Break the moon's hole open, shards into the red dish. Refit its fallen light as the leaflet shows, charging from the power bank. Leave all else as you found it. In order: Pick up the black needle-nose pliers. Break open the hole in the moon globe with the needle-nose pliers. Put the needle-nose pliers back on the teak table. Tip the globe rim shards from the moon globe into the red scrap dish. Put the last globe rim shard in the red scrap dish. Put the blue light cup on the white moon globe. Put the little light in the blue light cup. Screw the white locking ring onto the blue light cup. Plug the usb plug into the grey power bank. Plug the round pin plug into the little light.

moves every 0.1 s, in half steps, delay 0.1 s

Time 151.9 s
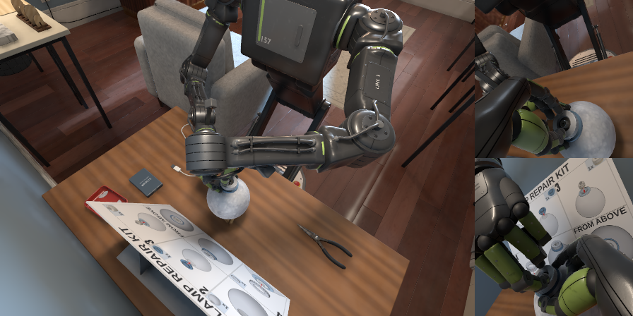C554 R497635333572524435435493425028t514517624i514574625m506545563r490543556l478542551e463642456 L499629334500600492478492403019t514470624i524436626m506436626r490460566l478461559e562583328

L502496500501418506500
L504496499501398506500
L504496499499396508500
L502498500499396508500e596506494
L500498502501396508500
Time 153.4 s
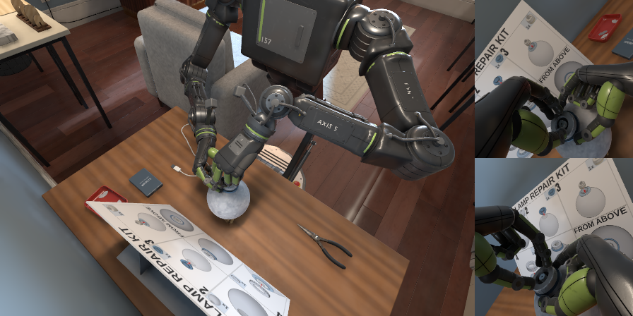C554 R498635333572524435435493425028t514517624i515574625m506545563r490543556l478542551e462642456 L499629334500600493566505575020t515471624i524436626m506436626r490460566l478461559e587591326

L501500504499406506500
L500508502498442502500
L502514500500488498500
L502510500499544494500e541484491
L504510501500586490500i500499500m500499500e580486490
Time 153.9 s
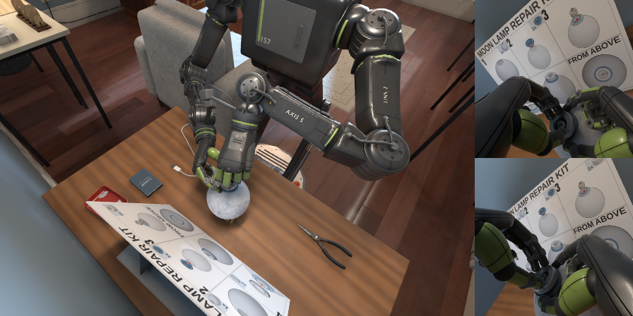C554 R497635333572524435435493425028t514517624i514574625m506545563r490543556l478542551e463642456 L499630334499600492541508591019t515471624i524437625m506437625r490460566l478461559e579594327

L504508501500604490500e594486494
L504508499501606492500i500498500m500498500e589478497
L504508499501602492500t499500500
L502506500501600492500
L502506498501594494500t498500501i500498501
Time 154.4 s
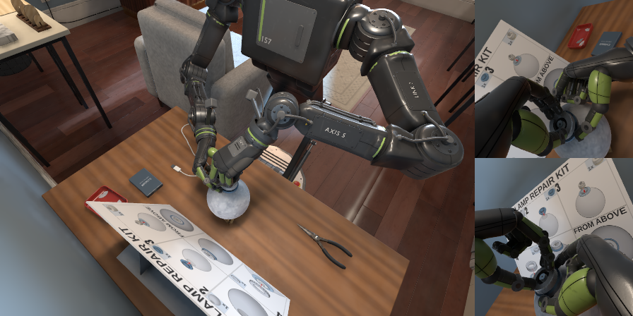C554 R497635333572524435435493425028t514517624i514574625m506545563r490543556l478542551e462642456 L499630334500600492598501521019t516471624i523437625m506436625r490460566l478461559e597588326

Rt502521496 L502504498501590494500t499498500i500499500
L500504498501590494500t499493499i500502500m500503500r500500498l501500499
L498504498501592496500t499490498i500505499m500505499r500500497l501500497
L498504500501594496500t499494498i500503499m500503499
L500504502501602494500t499498500i500501500r500500497l500500497
